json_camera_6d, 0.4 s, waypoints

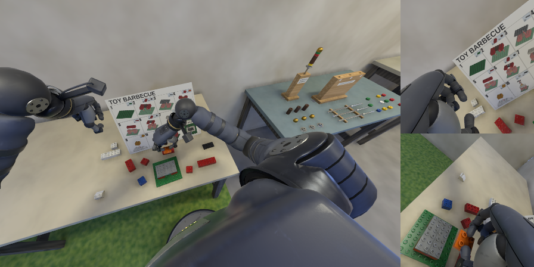R -145 70 584, 0 60 80, -96 23 -17, 8, tips 18 31 106, 18 62 108, 7 45 62, -10 43 56, -22 42 51. L -314 -29 428, 0 60 80, 37 74 -56, 12, tips 18 -28 106, 17 -66 108, 6 -44 74, -10 -40 66, -22 -39 59. Base. Head -37 53. Camera 663, 0 -60 -80
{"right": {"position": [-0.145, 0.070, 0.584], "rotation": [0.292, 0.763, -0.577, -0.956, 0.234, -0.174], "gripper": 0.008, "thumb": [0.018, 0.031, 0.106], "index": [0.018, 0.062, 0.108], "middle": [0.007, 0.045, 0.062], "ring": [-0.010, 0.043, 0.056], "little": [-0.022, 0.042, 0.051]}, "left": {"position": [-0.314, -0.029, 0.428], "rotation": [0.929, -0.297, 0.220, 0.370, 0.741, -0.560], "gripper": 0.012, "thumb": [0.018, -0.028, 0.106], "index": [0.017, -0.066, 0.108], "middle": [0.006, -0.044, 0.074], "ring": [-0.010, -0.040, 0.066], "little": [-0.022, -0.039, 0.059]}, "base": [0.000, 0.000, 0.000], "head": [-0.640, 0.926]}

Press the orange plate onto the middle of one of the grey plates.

{"right": {"position": [-0.165, 0.153, 0.618], "rotation": [0.337, 0.752, -0.567, -0.942, 0.266, -0.206], "gripper": 0.000, "thumb": [0.018, 0.034, 0.104], "index": [0.019, 0.056, 0.105], "middle": [0.007, 0.044, 0.063], "ring": [-0.010, 0.042, 0.056], "little": [-0.022, 0.042, 0.051]}, "left": {"position": [-0.314, -0.029, 0.428], "rotation": [0.929, -0.297, 0.220, 0.370, 0.741, -0.560], "gripper": 0.012, "thumb": [0.018, -0.029, 0.105], "index": [0.017, -0.066, 0.108], "middle": [0.006, -0.044, 0.074], "ring": [-0.010, -0.040, 0.066], "little": [-0.021, -0.039, 0.059]}, "base": [0.000, 0.000, 0.000], "head": [-0.638, 0.925]}
